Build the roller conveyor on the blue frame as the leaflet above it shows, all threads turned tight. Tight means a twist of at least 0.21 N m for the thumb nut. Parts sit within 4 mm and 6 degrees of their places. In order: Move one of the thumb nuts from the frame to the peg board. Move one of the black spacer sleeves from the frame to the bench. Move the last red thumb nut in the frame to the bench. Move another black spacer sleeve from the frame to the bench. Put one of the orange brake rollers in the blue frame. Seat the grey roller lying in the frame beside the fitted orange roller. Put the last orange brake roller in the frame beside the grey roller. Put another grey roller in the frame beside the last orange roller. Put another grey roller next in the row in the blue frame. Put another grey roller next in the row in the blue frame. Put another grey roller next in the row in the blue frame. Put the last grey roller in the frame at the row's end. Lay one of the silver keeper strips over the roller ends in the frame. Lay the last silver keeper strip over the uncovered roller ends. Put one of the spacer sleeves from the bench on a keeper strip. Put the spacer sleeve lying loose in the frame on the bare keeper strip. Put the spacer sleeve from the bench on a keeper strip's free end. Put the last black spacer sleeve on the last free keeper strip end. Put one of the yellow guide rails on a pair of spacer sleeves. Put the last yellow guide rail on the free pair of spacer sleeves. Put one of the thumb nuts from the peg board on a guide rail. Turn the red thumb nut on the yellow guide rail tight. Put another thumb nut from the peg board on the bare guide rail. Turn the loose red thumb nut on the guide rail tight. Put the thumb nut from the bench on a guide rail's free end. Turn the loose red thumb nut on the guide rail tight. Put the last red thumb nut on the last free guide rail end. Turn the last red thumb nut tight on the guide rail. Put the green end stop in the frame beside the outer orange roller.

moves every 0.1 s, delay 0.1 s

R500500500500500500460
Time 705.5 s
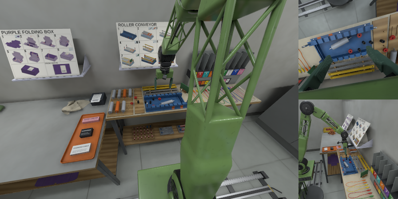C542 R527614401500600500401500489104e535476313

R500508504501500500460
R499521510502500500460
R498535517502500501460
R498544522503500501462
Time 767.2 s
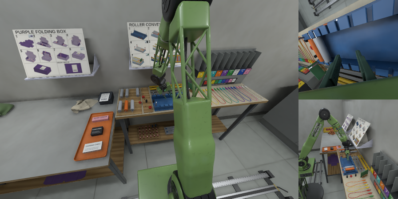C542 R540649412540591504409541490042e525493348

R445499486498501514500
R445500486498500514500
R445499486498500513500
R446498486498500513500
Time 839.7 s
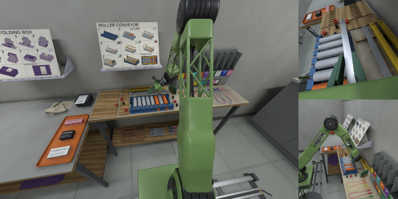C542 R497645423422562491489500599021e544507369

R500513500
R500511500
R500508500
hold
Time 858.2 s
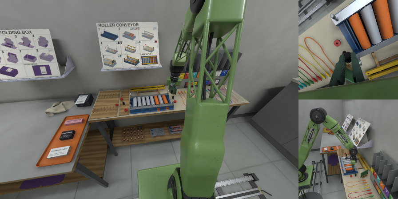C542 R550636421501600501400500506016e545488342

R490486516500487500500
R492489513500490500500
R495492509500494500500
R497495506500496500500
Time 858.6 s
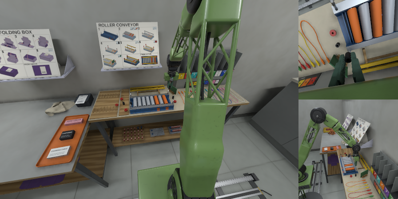C542 R547632427500600501400501491016e543488342

R498498503
hold
hold
hold
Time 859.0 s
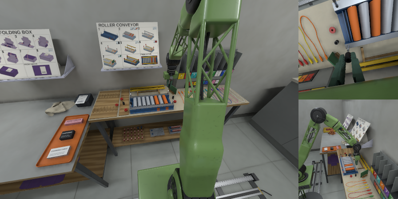C542 R546631428500600501401501489016e543489343

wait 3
R500504501
R501508502500500501500
R501515502
R500519500
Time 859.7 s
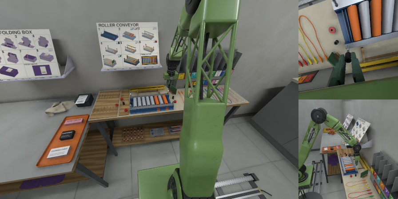C542 R546634428500600501401500489016e543490345

R499520500
R500516500
R500513500
R500511500
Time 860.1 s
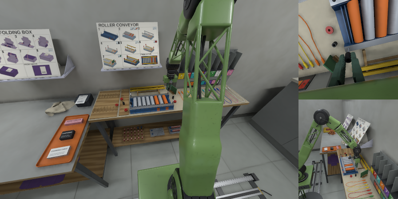C542 R546641428500600501401500489016e543493350

R500506500
hold
hold
R500509500
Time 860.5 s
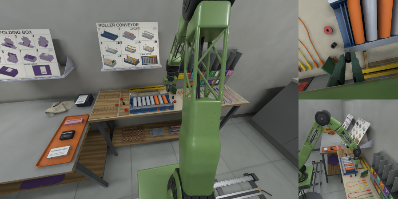C542 R546643428500600501401500489016e544493351

R500518500
R500518501
R500512500
R500506500
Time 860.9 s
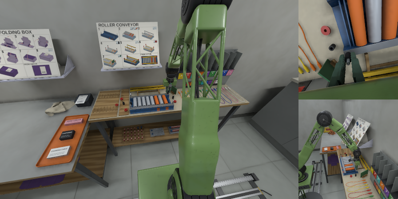C542 R546649428500600501401500489016e544496355

hold
hold
hold
R500500500500500500516
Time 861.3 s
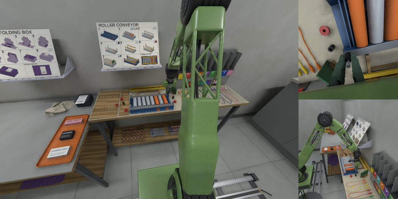C542 R546650428500600501401500489016e544497355

hold
hold
hold
R500498500
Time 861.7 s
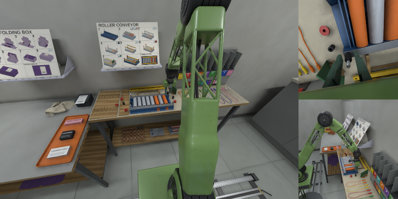C542 R546650428500600501401500489032e544497355

R500490500
R500480499
R499474495501497500500
R496473490501494501500
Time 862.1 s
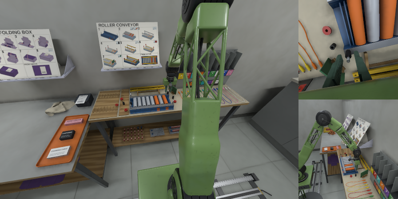C542 R546643427500600501401500487032e543493350

R492479480501489501500
R487487472501484502500
R480494472501482502500
R475497478502481502500
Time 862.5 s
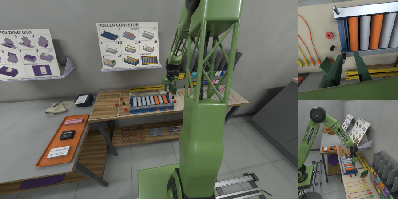C542 R540636418497600503406498467032e541486339

R469502485501481502500
R466504489501481503500
R462506492501481503500
R461506493502481503500
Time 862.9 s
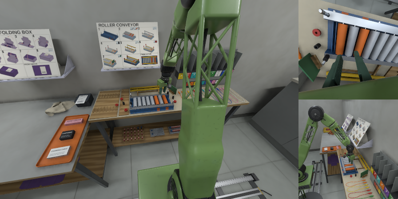C542 R525638412492600504419496441032e535485337

R460506494502481503500
R461507494502481503500
R460507494502481502500
R460507495502482502500
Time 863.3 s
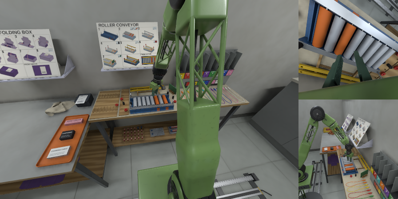C542 R508641410488599504440496420032e527486338

R460507494501482503500
R461507494501481503500
R461506494502481503500
R461506494502481503500
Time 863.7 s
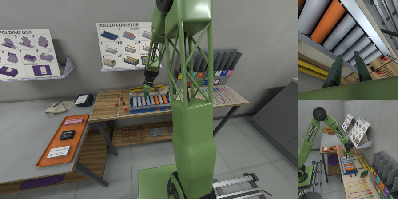C542 R491644408484599503465497407032e519489340

R461506494502481503500
R461507494501481502500
R463507493501482502500
R465506494501484503500
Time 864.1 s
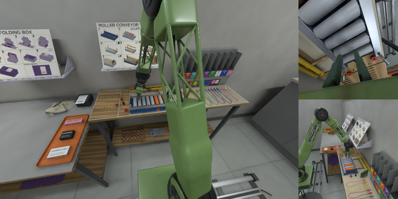C542 R474647406480598500492498400032e510491342

R471504495502487502500
R477504496501489502500
R485503498501492502500
R490502499500495501500
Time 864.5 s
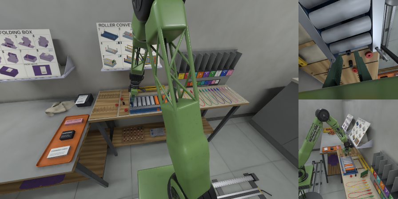C542 R463648405478597498509500400032e504493343

hold
hold
hold
hold
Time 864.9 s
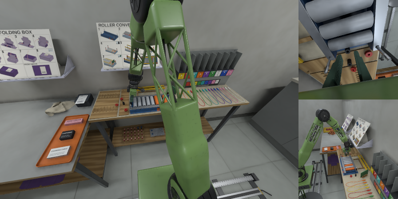C542 R462648405478597497511500401032e503494343

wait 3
R498510501
R495520501
R494524501
R496520500
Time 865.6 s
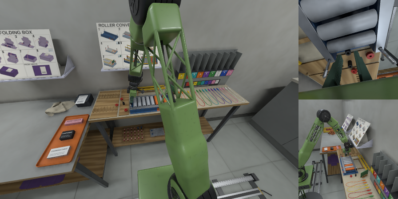C542 R461654405478597497511500401032e501497348

R498515500
R498510500
R499505500501500500500
hold
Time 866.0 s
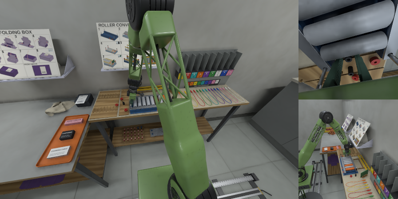C542 R460660405478597497511500401032e499500351

hold
hold
R500500500500500500477
hold
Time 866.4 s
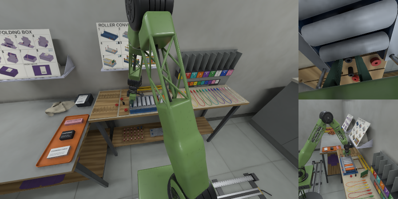C542 R460660405478597498511501401030e499500351

hold
hold
hold
hold
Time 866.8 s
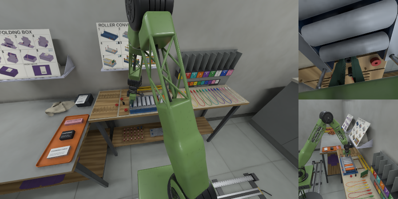C542 R460660405478597498511501401016e499500351

R500498500
R501489500500501500500
R502478500500503500500
R505470499500506500500
R508467500500508500500
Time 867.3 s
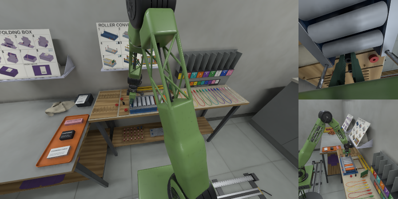C542 R461654405478597499508501400016e502495345

R511465499500509500500
R512466499500510500500
R517469499500512500500
R522473499500512500500
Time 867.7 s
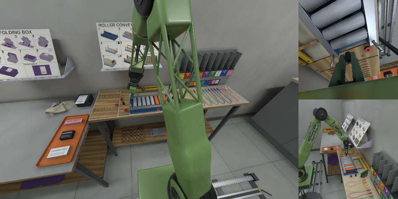C542 R467637404478597503491501400016e509487334

R528480498500512500500
R532487497500512500500
R535494497499511500500
R536498497500511500500
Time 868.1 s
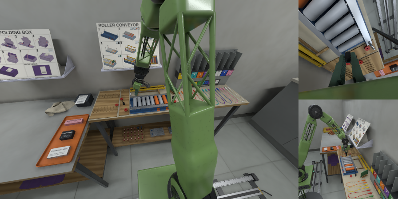C542 R478631403478597506475501403016e518482326

R537501497500510499500
R537502496500510499500
R537502497500510500500
R536501497500510500500
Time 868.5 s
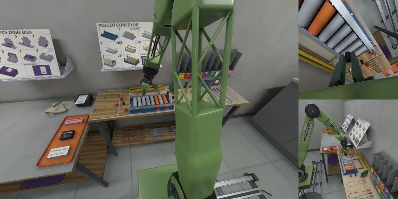C542 R494631401479597510460501408016e525480323

R536501496500510499500
R536502496500510499500
R537501497500510500500
R537501497500510500500
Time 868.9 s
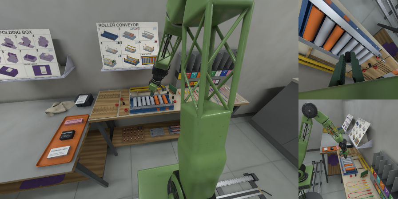C542 R510632399481597513447501415016e533479321

R537501497500510499500
R537501496500510499500
R537502496500510500500
R536501497500510500500
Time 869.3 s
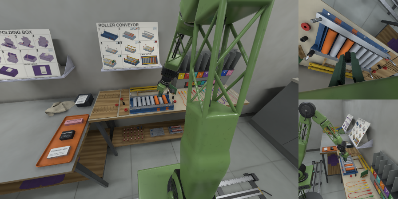C542 R526632397483597516435501424016e539477319

R536501497500510499500
R536501496500510499500
R533502497500509500500
R528501498500508500500
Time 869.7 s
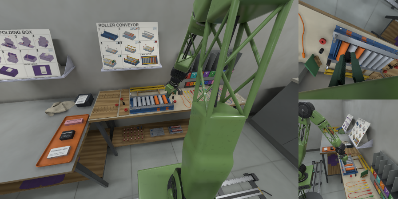C542 R541633395486597518424501435016e546477317

R520501498500506499500
R513500498500504499500
hold
R502500500
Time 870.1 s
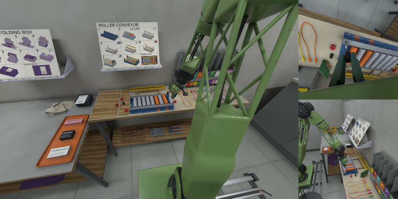C542 R549633394487597519419501441016e548477316

hold
hold
hold
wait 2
R500502500499500501500
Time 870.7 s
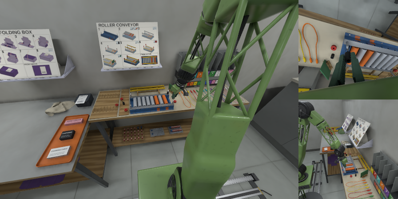C542 R549633394488597519419501441016e548477316

R500506500
R500511500
R500515500
R500516500
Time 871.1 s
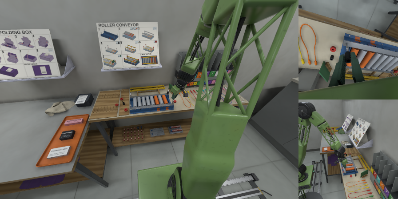C542 R549638394487597518419500441016e549478321

R500514500
R500511500
R500509500
R500506500
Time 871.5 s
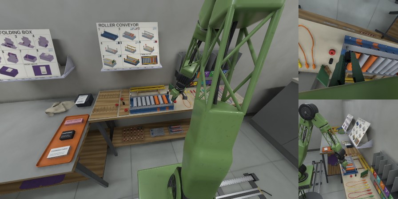C542 R549643394487597518419500441016e550481326

hold
hold
hold
R500509500
R500517500
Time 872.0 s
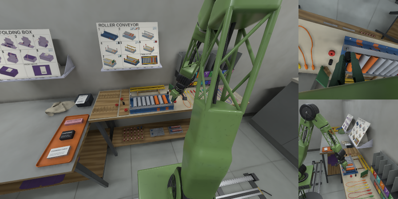C542 R549643394487597518419500441016e550481328

R500518500
R500512499
R500506500
hold
